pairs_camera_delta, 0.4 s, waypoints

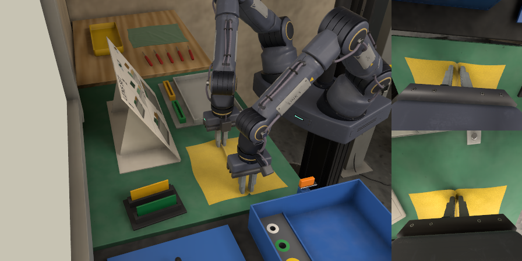R 83 39 1214, 1 79 61, 96 -18 21, 9. L 145 163 1051, 1 79 61, -96 18 -21, 17. Base. Camera 783, -1 -79 -61

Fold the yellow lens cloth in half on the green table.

R: position x=-3 y=+2 z=+1 rotation rx=+0.1 ry=+0.0 rz=-0.1 grip=-9 | L: position x=-2 y=+2 z=+2 rotation rx=+0.1 ry=+0.1 rz=+0.0 grip=-13 | base forward=+0 left=+0 turn_left=+0.0
